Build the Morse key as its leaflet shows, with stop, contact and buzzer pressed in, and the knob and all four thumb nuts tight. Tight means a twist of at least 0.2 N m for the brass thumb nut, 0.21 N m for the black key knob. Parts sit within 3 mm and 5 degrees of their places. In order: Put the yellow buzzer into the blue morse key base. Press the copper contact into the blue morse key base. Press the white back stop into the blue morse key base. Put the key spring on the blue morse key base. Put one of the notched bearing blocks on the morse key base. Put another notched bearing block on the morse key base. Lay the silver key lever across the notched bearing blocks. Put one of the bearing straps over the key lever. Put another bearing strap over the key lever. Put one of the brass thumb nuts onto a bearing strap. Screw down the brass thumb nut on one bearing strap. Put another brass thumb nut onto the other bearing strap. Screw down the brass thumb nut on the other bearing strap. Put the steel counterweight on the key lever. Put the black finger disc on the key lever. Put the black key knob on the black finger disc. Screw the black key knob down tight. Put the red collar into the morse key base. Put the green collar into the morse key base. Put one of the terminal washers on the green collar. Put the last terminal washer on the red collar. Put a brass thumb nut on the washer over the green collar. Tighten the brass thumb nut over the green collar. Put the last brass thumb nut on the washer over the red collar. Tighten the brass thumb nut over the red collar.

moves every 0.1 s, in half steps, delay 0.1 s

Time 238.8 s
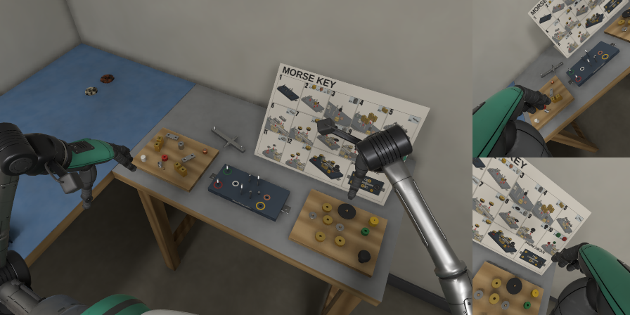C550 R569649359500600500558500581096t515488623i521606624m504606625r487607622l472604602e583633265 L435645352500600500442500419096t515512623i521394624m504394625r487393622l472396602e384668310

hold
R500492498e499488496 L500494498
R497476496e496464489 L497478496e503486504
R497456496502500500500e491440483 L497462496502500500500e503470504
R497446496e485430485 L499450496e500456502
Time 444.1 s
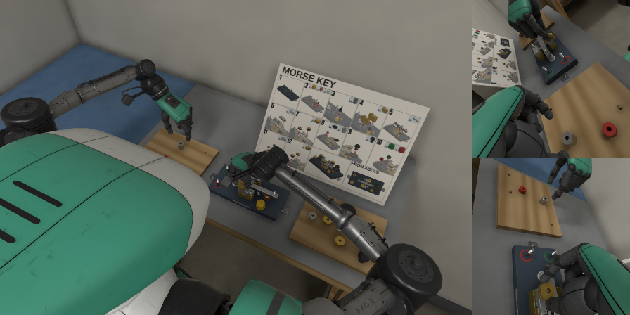C550 R505696388500600500455500589005t505533625i524562626m506544569r490541562l478541557e571646302 L456695435500600500412500548032t515485624i515421626m506456574r490460566l479461559e386636386

Rt511508497i494493497
Rt510509497i494492497
Rt509510498
Rt504499500i497500500
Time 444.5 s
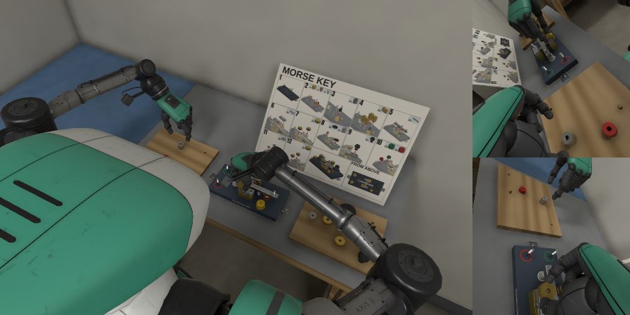C550 R505696388500600500455500589009t514531625i516565626m506544569r490541562l478541557e571646302 L456695435500600500412500548032t515485624i515421626m506456574r490460566l479461559e386636386

Rt502497500i499503500
Rt501495500i499504500
Rt497497500i502503500
Rt491500500i509500500
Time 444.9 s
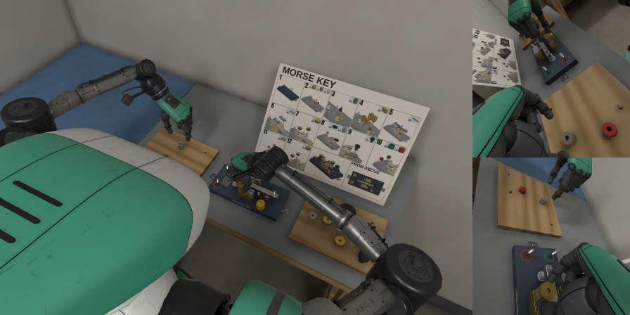C550 R505696388500600500455500589015t515526625i515569626m506544569r490541562l478541557e571646302 L456695435500600500412500548032t515485624i515421626m506456574r490460566l479461559e386636386

Rt485504500i514496500
Rt486508500i514492500
Rt492508500i507492500
Rt501509499i500491499
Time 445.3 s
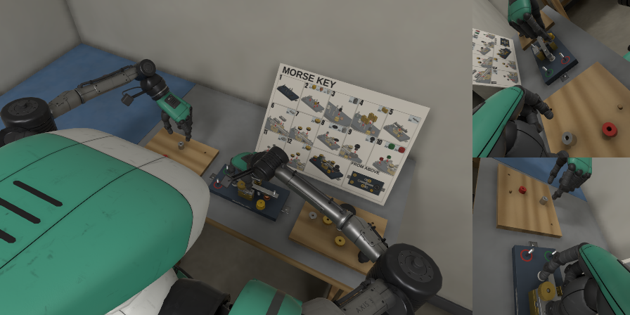C550 R505696388500600500455500589006t499532625i531562626m506544569r490541562l478541557e571646302 L456695435500600500412500548032t515485624i515420626m506456574r490460566l479461559e386636386

Rt507511499i494490498
Rt509510499i494490497
Rt509506500i495494498
Rt510505500i496495498
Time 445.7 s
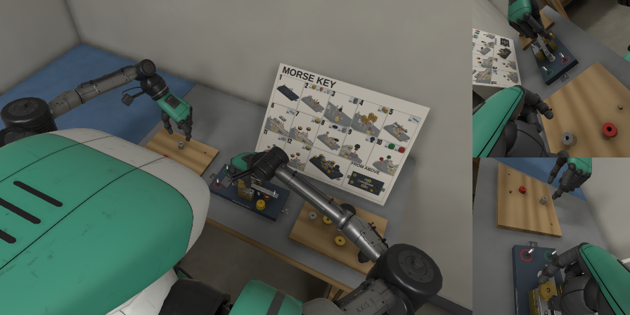C550 R505696388500600500455500589000t501536625i528558626m506544569r490541562l478541557e571646302 L456695435500600500412500548032t515485624i515421626m506456574r490460566l479461559e386636386

Rt510505499i495495498
Rt511506498i494495497
Rt511507498i493494497
Rt511508497i494493497
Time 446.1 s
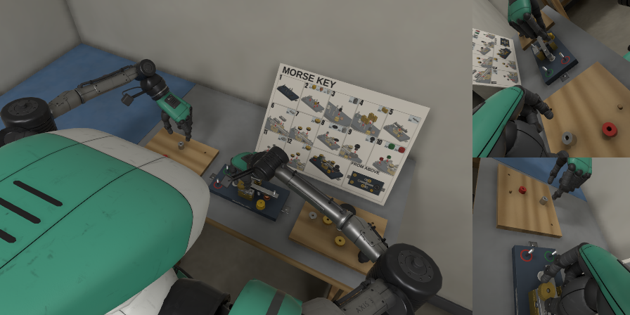C550 R505696388500600500455500589006t507532625i523563626m506544569r490541562l478541557e571646302 L456695435500600500412500548032t515485624i515421626m506456574r490460566l479461559e386636386

Rt511509497i495492497
Ri496491497
Rt508510497
Rt503498500i498501500
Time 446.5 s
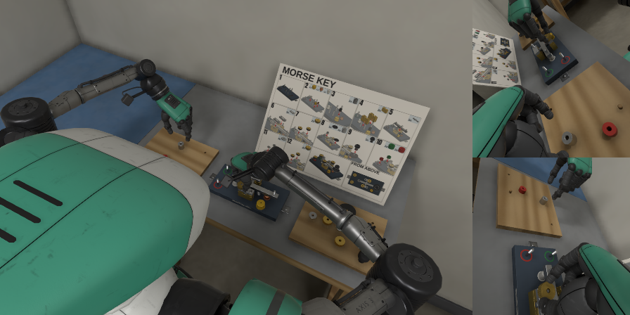C550 R505696388500600500455500589009t515530625i515565626m506544569r490541562l478541557e571646302 L456695435500600500412500548032t515485624i515421626m506456574r490460566l479461559e386636386

Rt501495500i499504500
Rt499496500i500504500
Rt493498500i506502500
Rt487503500i512498500
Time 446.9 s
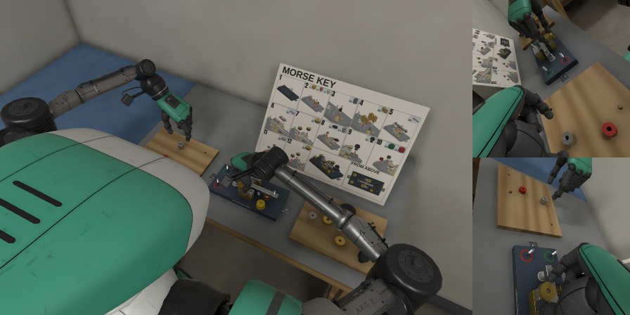C550 R505696388500600500455500589016t513526625i517569626m506544569r490541562l478541557e571646302 L456695435500600500412500548032t515485624i515421626m506456574r490460566l479461559e386636386

Rt485507500i515493500
Rt489509500i510492500
Rt498509499i503492499
Rt505510499i496491498
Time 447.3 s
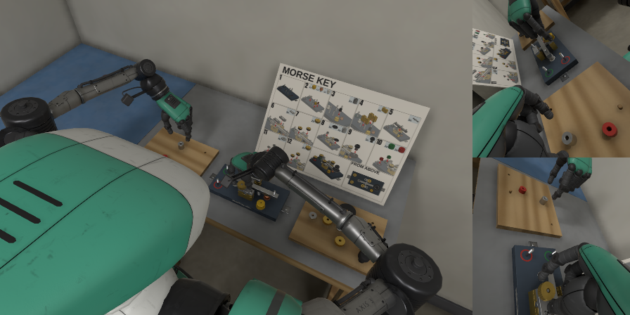C550 R505696388500600500455500589003t499534625i531561626m506544569r490541562l478541557e571646302 L456695435500600500412500548032t515485624i515421626m506456574r490460566l479461559e386636386

Rt509510499i494490498
Rt509506500i495493499
Rt509505500i496494498
Rt510505499i495495497
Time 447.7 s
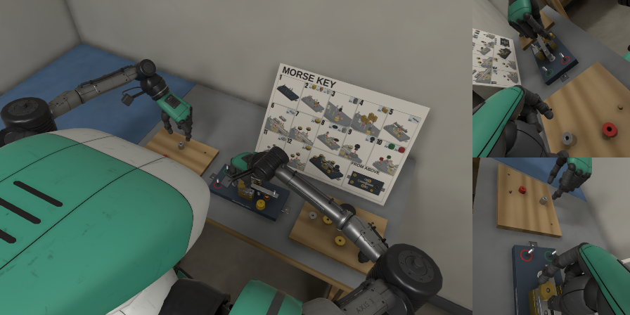C550 R505696388500600500455500589001t501535625i528559626m506544569r490541562l478541557e571646302 L456695435500600500412500548032t515485624i515421626m506456574r490460566l479461559e386636386

Rt511506498i495495497
Rt511506498i494494497
Rt511507498i493493498
Rt511508498i494493498
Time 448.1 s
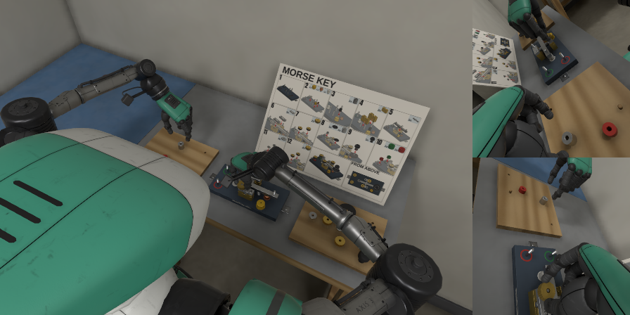C550 R505696388500600500455500589007t507531625i522563626m506544569r490541562l478541557e571646302 L456695435500600500412500548032t515485624i515421626m506456574r490460566l479461559e386636386

Rt511509497i495491497
hold
Rt504500500i497501500
Rt502497500i499503500
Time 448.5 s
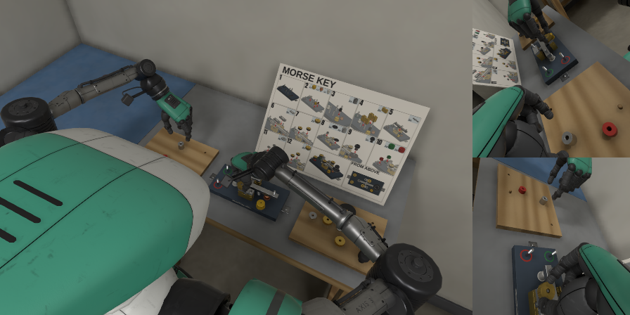C550 R505696388500600500455500589010t515530625i515566626m506544569r490541562l478541557e571646302 L456695435500600500412500548032t515485624i515421626m506456574r490460566l479461559e386636386

Rt501496500i499504500
Rt496497499i503502499
Rt490500500i510499500
Rt485505500i514495500
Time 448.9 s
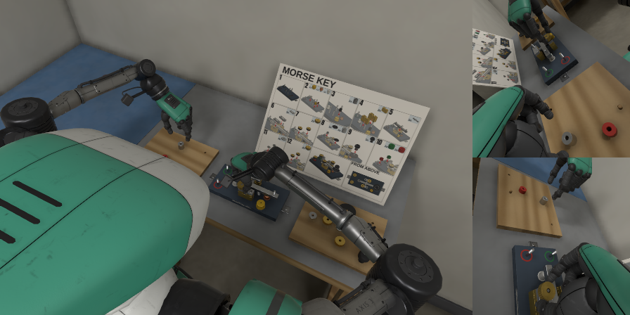C550 R505696388500600500455500589015t511526624i519569626m506544569r490541562l478541557e571646302 L456695435500600500412500548032t515485624i515421626m506456574r490460566l479461559e386636386

Rt486508500i513493500
Rt493509499i506492499
Rt503510500i499491499
Rt508510499i494490498
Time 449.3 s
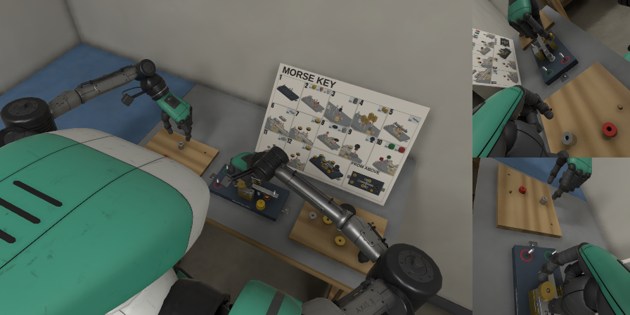C550 R505696388500600500455500589001t499535625i530559625m506544569r490541562l478541557e571646302 L456695435500600500412500548032t515485624i515421626m506456574r490460566l479461559e386636386

Rt510507500
hold
R500500500t510505500i496495498
Rt510505499i494495498
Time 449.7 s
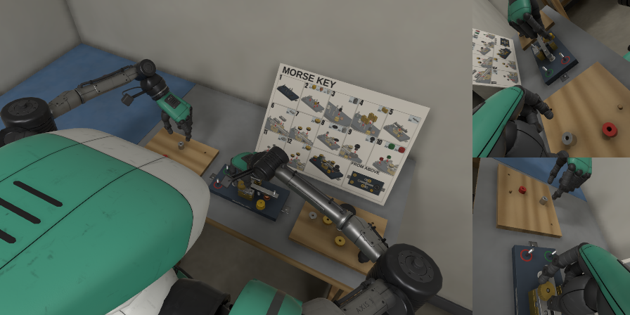C550 R505696388500600500455500589001t502535625i528559626m506544569r490541562l478541557e571646302 L456695435500600500412500548032t515485624i515421626m506456574r490460566l479461559e386636386

Rt511506498i494495497
Rt512507498i494494497
Rt512508497i494493497
Rt511509497i494492497
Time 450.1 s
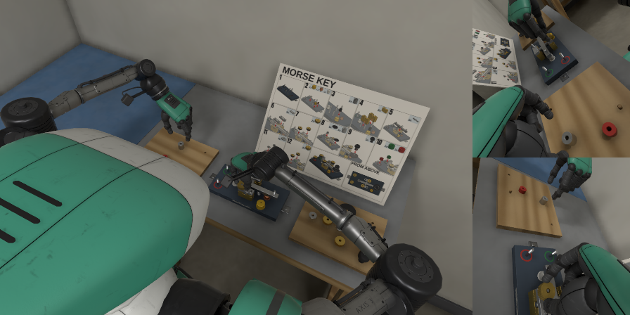C550 R505696388500600500455500589008t509531625i521564626m506544569r490541562l478541557e571646302 L456695435500600500412500548032t515485624i515421626m506456574r490460566l479461559e386636386

Rt509510497
Rt504500500i497500500
Rt502498500i498502500
Rt502496500i499504500
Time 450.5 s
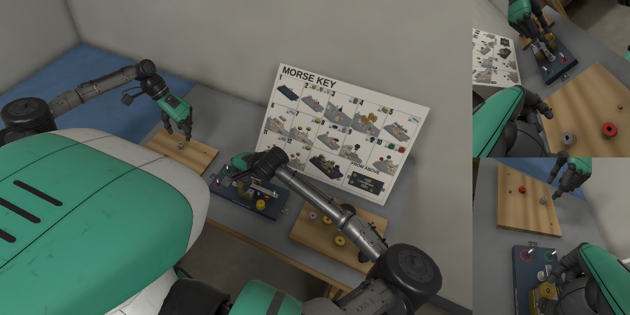C550 R505696388500600500455500589011t515529625i515567626m506544569r490541562l478541557e571646302 L456695435500600500412500548032t515485624i515421626m506456574r490460566l479461559e386636386

Rt499496500i501503500
Rt492499500i507501500
Rt486503500i513496500
Rt485508500i514492500
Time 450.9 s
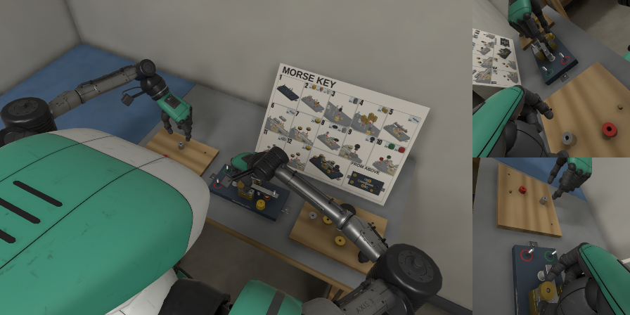C550 R505696388500600500455500589014t507527625i523568626m506544569r490541562l478541557e571646302 L456695435500600500412500548032t515485624i515421626m506456574r490460566l479461559e386636386

Rt491509499i509492499
Rt499509499i501492499
Rt506510499i495491498
Rt509510499i494490498
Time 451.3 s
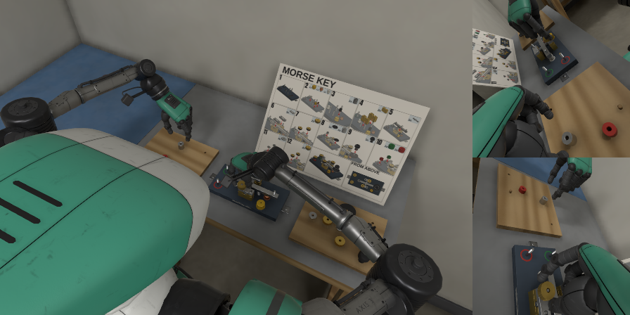C550 R505696388500600500455500589000t500536624i529559625m506544569r490541562l478541557e571646302 L456695435500600500412500548032t515485624i515421626m506456574r490460566l479461559e386636386

Rt509506500i495494498
Rt510505500
Ri495494498
Rt511506499i495494498
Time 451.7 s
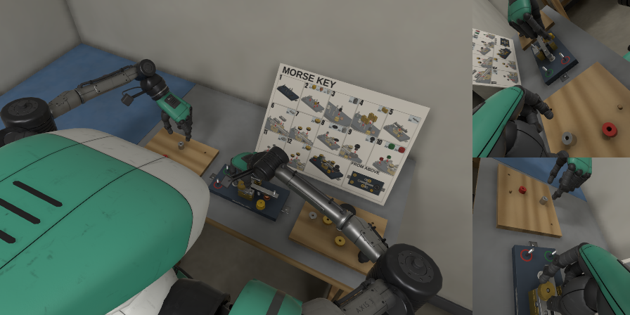C550 R505696388500600500455500589002t503534625i526560626m506544569r490541562l478541557e571646302 L456695435500600500412500548032t515485624i515421626m506456574r490460566l479461559e386636386

Rt511506498i494494497
Rt512507497i494493497
Rt511508497i494492497
Rt510509497i495491497
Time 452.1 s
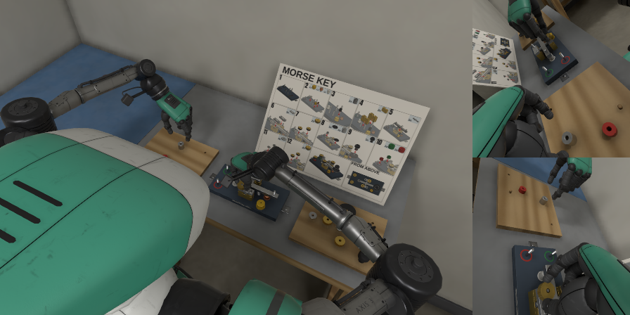C550 R505696388500600500455500589008t510531625i519564626m506544569r490541562l478541557e571646302 L456695435500600500412500548032t515485624i515420626m506456574r490460566l479461559e386636386

Rt508510497
Rt504499500i498501500
Rt502496500i499504500
Rt501496500i500504500
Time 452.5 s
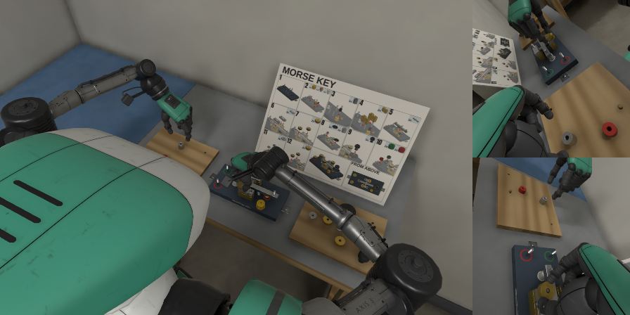C550 R505696388500600500455500589012t516528625i515567626m506544569r490541562l478541557e571646302 L456695435500600500412500548032t515485624i515421626m506456574r490460566l479461559e386636386

Rt495497500i505502500
Rt488501500i511498500
R500500500t484506500i514494500
Rt487508500i512492500
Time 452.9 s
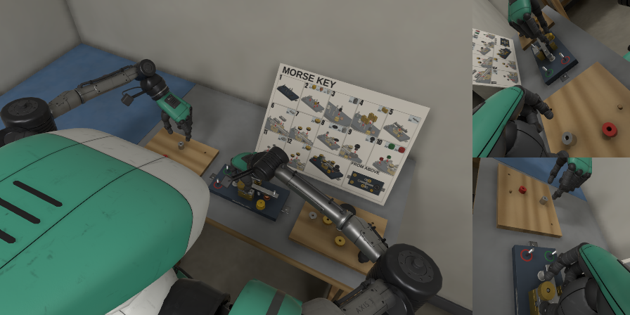C550 R505696388500600500455500589013t504528625i526567626m506544569r490541562l478541557e571646302 L456695435500600500412500548032t515485624i515420626m506456574r490460566l479461559e386636386

Rt495509499i504492499
Rt504510499i497491498
Rt509511499i494490497
Rt510506500i495493498
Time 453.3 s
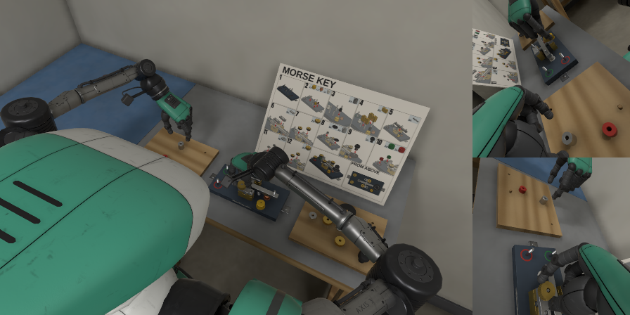C550 R505696388500600500455500589000t500536624i529558625m506544569r490541562l478541557e571646302 L456695435500600500412500548032t515485624i515421626m506456574r490460566l479461559e386636386

hold
Ri496494499
Rt509506499i495494498
Rt510506499
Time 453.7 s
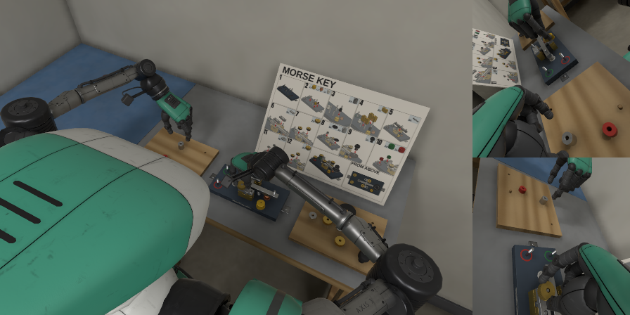C550 R505696388500600500455500589002t502534625i527560626m506544569r490541562l478541557e571646302 L456695435500600500412500548032t515485624i515421626m506456574r490460566l479461559e386636386

Ri495494497
Rt510507498i495494497
Ri495493497
Rt509508498
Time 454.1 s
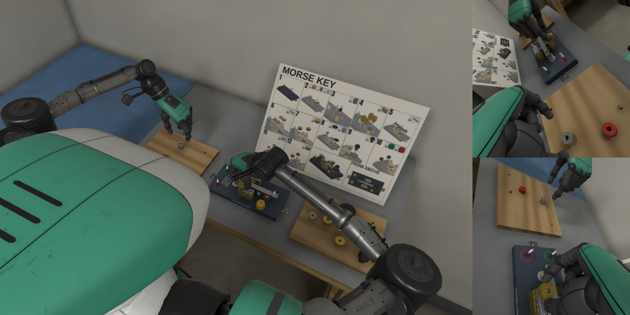C550 R505696388500600500455500589007t507532625i522563626m506544569r490541562l478541557e571646302 L456695435500600500412500548032t515485624i515420626m506456574r490460566l479461559e386636386

Rt502500500i499500500
Rt500497500i501503500
Rt499496500i502504500
Rt498498500i503502500
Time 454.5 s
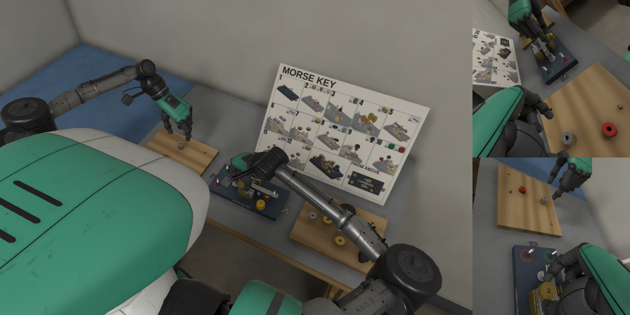C550 R505696388500600500455500589012t508528625i522567626m506544569r490541562l478541557e571646302 L456695435500600500412500548032t515485624i515421626m506456574r490460566l479461559e386636386

Rt494501500i505499500
Rt491504500i507496500
Rt492506500i508494500
Rt497507499i504494499
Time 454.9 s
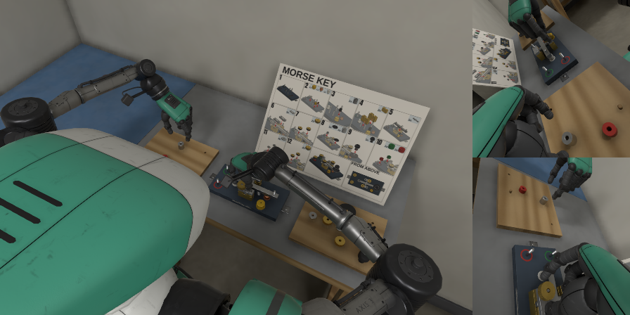C550 R505696388500600500455500589008t499530625i530564626m506544569r490541562l478541557e571646302 L456695435500600500412500548032t515485624i515420626m506456574r490460566l479461559e386636386

Rt503508499i498493498
Rt507510499i494491498
Rt508509499i494491498
Rt509506500i496494499
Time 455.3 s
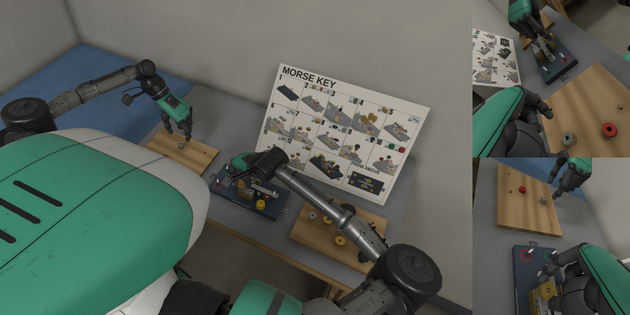C550 R505696388500600500455500589000t500536624i528558626m506544569r490541562l478541557e571646302 L456695435500600500412500548032t515485624i515421626m506456574r490460566l479461559e386636386

hold
hold
Rt508506500
hold
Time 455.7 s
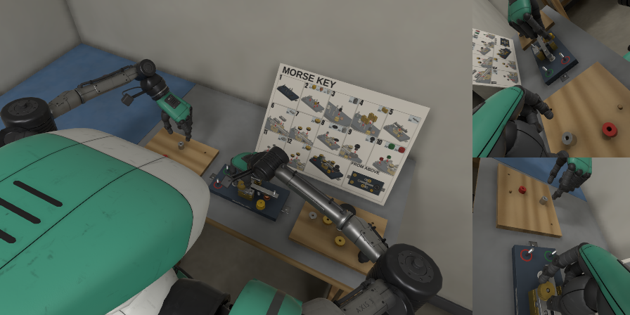C550 R505696388500600500455500589001t502535625i528559626m506544569r490541562l478541557e571646302 L456695435500600500412500548032t515485624i515421626m506456574r490460566l479461559e386636386

hold
Ri497493498
hold
hold
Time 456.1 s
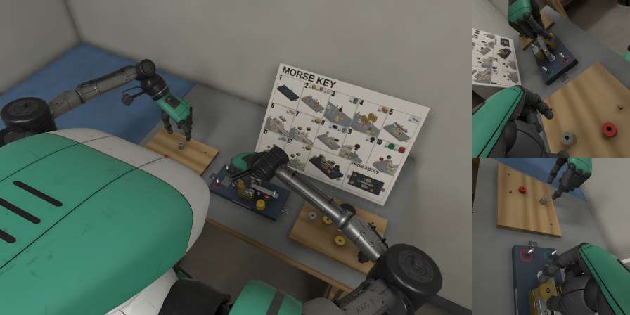C550 R505696388500600500455500589002t502535625i528559626m506544569r490541562l478541557e571646302 L456695435500600500412500548032t515485624i515420626m506456574r490460566l479461559e386636386

Rt505507499i498494498
Rt500501499i501500499
Rt497498500i503503500
Rt499496500i502505500
Rt504494500i497506500
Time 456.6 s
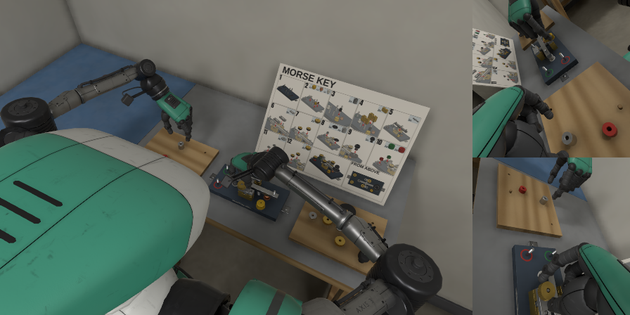C550 R505696388500600500455500589005t500533625i530562626m506544569r490541562l478541557e571646302 L456695435500600500412500548032t515485624i515421626m506456574r490460566l479461559e386636386

Rt510493500i491507500
Rt512494500i488505500
Rt499501500i501499500
Rt501500500i498500500m500500502r500500501
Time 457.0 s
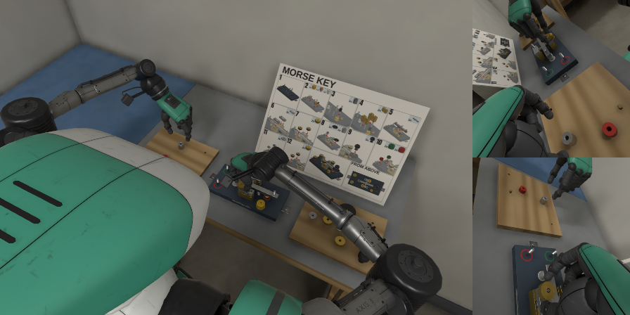C550 R505696388500600500455500589014t510527625i521568626m506544569r490541562l478541557e571646302 L456695435500600500412500548032t515485624i515421626m506456574r490460566l479461559e386636386

Rt505498499i495501499m500499505r500499503l501499503
Rr500499503
Ri496501500
Rt501505500i498497500
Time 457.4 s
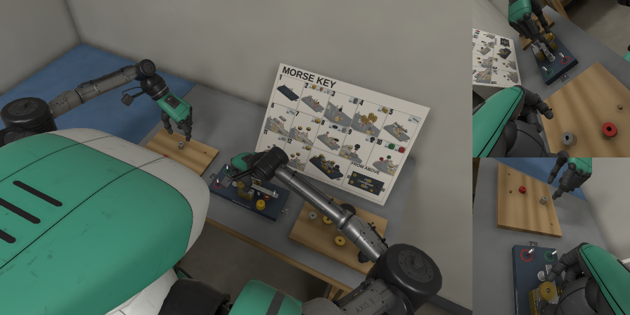C550 R505696388500600500455500589016t514525624i516569625m506543574r490540566l479539559e571646302 L456695435500600500412500548032t515485624i515420626m506456574r490460566l479461559e386636386

Rt501504500
Rt501504500i500495500
Rt500499500i500499500
Rt501504499i501495499m500500499r500500499l500500499
Rt501507498i501493498m500500497r500500497l500500497
Ri501493498
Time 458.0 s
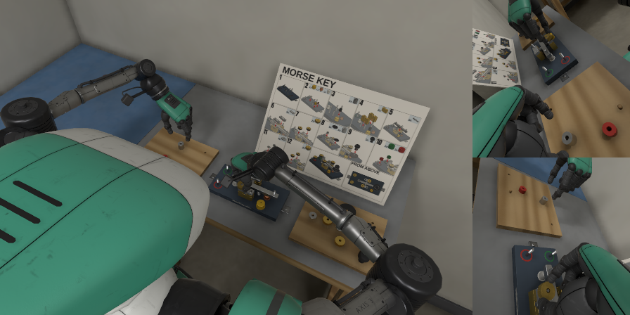C550 R505696388500600500455500589010t515529624i515566625m507543573r490540564l479540558e571646302 L456695435500600500412500548032t515485624i515421626m506456574r490460566l479461559e386636386

Ri501493498m500500497r500500497l501500497
Rt500506499i501493498m500500497r500500497
Rt500507499m500500497l501501498
Rm500500497r500501497l500500498
Ri500492498m500500497l500500498
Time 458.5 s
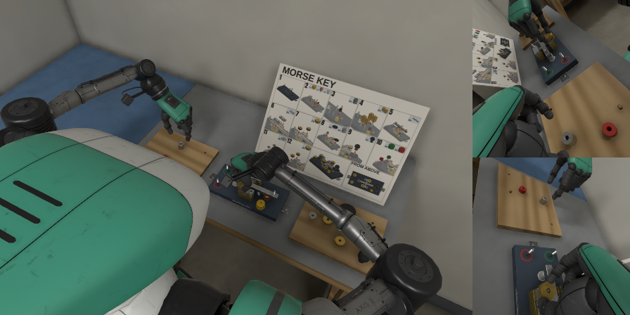C550 R505696388500600500455500589010t515530624i516566625m507543569r490540561l479540555e571646302 L456695435500600500412500548032t515485624i515421626m506456574r490460566l479461559e386636386

Rm500500497r500501497l500500498
hold
Ri501492498m500501497r500501498l500501498
hold
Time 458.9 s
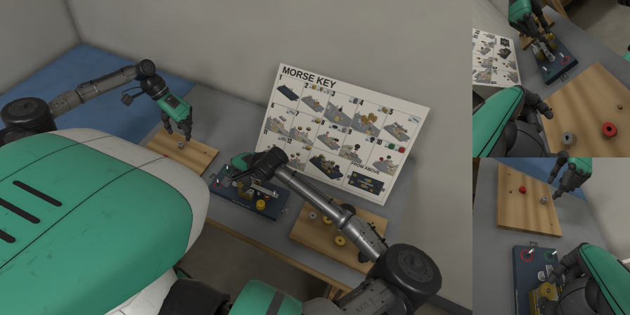C550 R505696388500600500455500589010t515530624i515566625m507544565r490542557l479540552e571646302 L456695435500600500412500548032t515485624i515421626m506456574r490460566l479461559e386636386

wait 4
Rt501505499i501495499m500500501r500500501l500500501
Rt500496500i500504500m500500502r500499502
Rt498495500i501505500m500500503r500499503l500499502
Rt493497500i506503500m500500503l501499502
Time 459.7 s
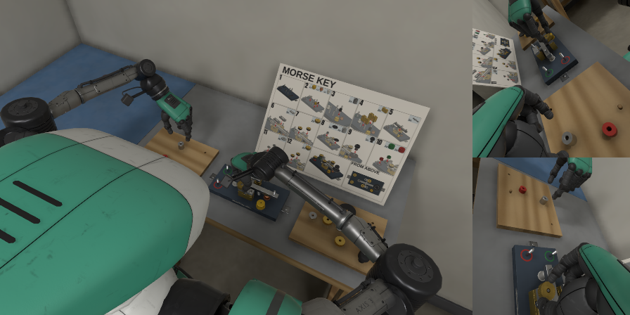C550 R505696388500600500455500589014t515527624i515569625m507544565r490541559l478541552e571646302 L456695435500600500412500548032t515485624i515421626m506456574r490460566l479461559e386636386

Rt488502500i512498500r500500502
Rt486506500i514494500m500500502l501500502
Rt490508500i510492500r500500502
Rt497508500i503492499m500500502
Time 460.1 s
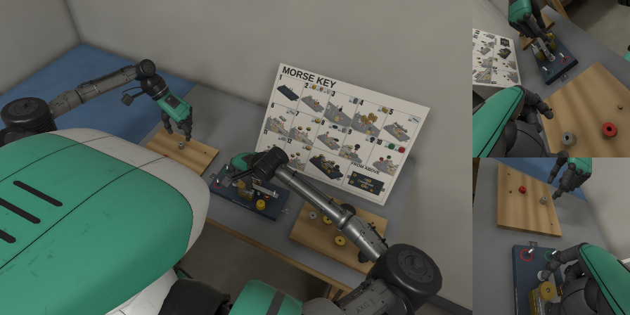C550 R505696388500600500455500589008t500531625i531565625m507544568r490541561l479540555e571646302 L456695435500600500412500548032t515485624i515421626m506456574r490460566l479461559e386636386

Rt504510499i496491498l500500501
Rt508510499i494490498
Rt509506500i496494499
Ri496495499r500500501
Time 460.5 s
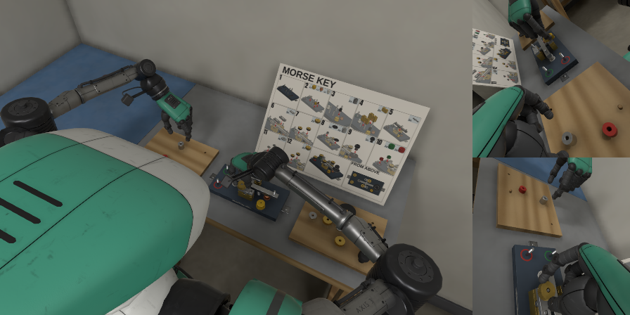C550 R505696388500600500455500589001t501536624i528559625m507544569r490541562l479540556e571646302 L456695435500600500412500548032t515485624i515420626m506456574r490460566l479461559e386636386

Rt509505499i495495498m500500501
Rt510505498i495495497
Rt511506498i494495497
Rt511507498i494494497
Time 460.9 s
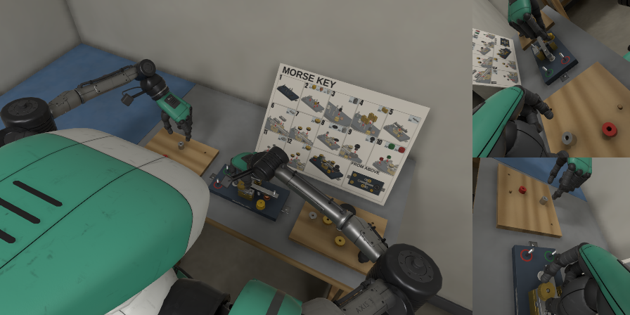C550 R505696388500600500455500589006t505532624i524563625m507544570r490541563l479540556e571646302 L456695435500600500412500548032t515485624i515421626m506456574r490460566l479461559e386636386

Rt511508498i494493498
Rt510509497i495492497l500500501
Rt509510497i497491498
Rt504499500i498501500
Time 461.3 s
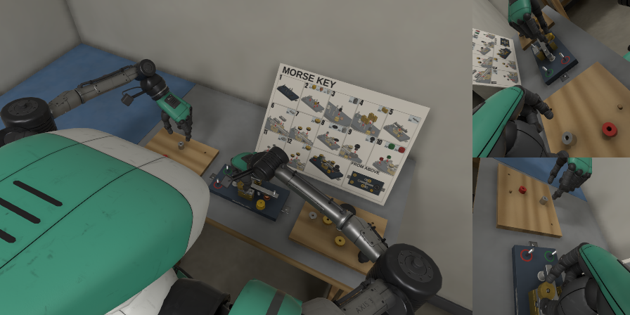C550 R505696388500600500455500589010t514530625i516566625m507544570r490541563l479540557e571646302 L456695435500600500412500548032t515485624i515421626m506456574r490460566l479461559e386636386

Rt502496500i499504500
Rt500495500i500505500
Rt496497500i503503500
Rt489501500i509499500
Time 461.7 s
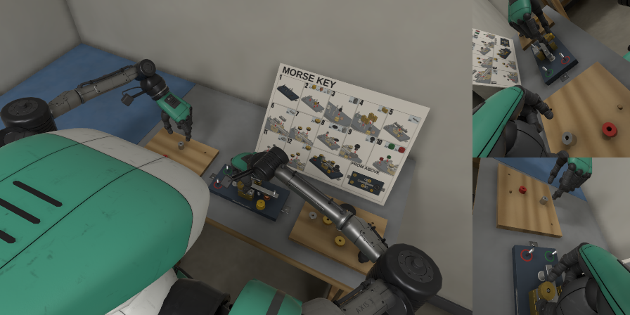C550 R505696388500600500455500589017t514526625i516570625m507544570r490541563l479540557e571646302 L456695435500600500412500548032t515485624i515421626m506456574r490460566l479461559e386636386

Rt485505500i513495500
Rt487508499i513493499
Rt494508499i506493499
Rt502509500i499491499
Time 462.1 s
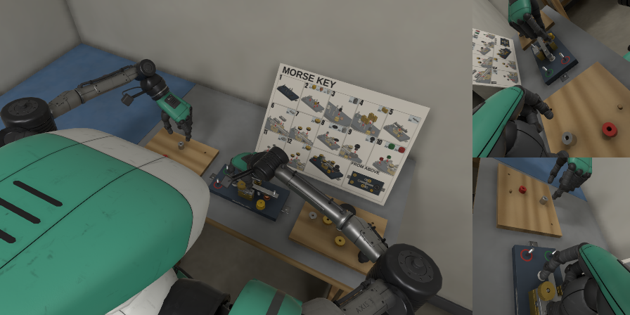C550 R505696388500600500455500589006t498533624i531564625m507544570r490541563l479540557e571646302 L456695435500600500412500548032t515485624i515420626m506456574r490460566l479461559e386636386

Rt507510499i494490498
Rt510507500
hold
Rt509505499i496495498
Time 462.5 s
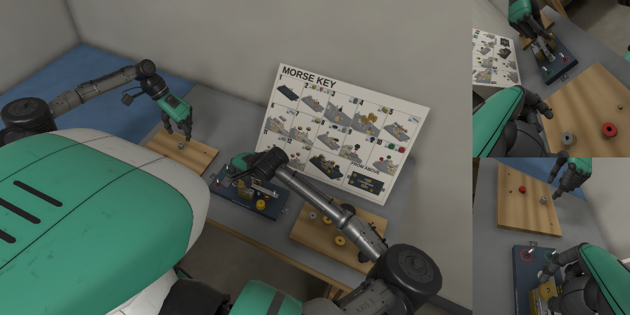C550 R505696388500600500455500589001t502536625i528559625m507544570r490541563l479540557e571646302 L456695435500600500412500548032t515485624i515420626m506456574r490460566l479461559e386636386

Rt509505499i495495498
Rt510505498i494495498
Rt511506498i494495498
Rt511507498i494494498
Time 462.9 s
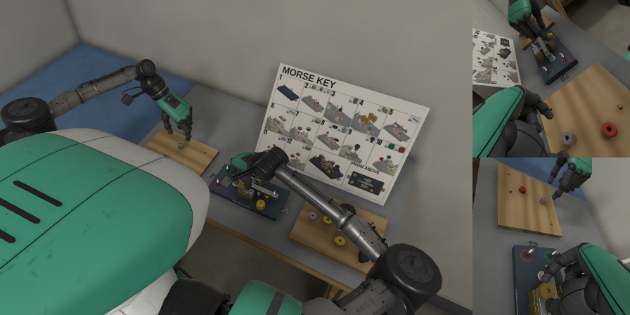C550 R505696388500600500455500589007t506532624i523563625m507544570r490541563l479540557e571646302 L456695435500600500412500548032t515485624i515421626m506456574r490460566l479461559e386636386

Rt511508497i495493497
Rt510509497i496492497
Rt505500500i497501500
Rt502497500i498503500
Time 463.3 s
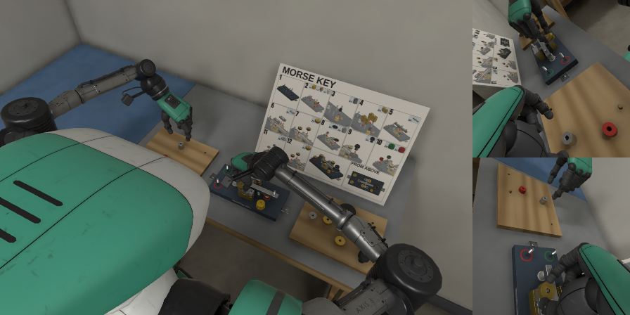C550 R505696388500600500455500589010t514530624i516566625m507544570r490541563l479540557e571646302 L456695435500600500412500548032t515485624i515421626m506456574r490460566l479461559e386636386

Rt501495500i499505500
Rt499496500i502503500
Rt493499500i507501500
Rt487504500i512497500
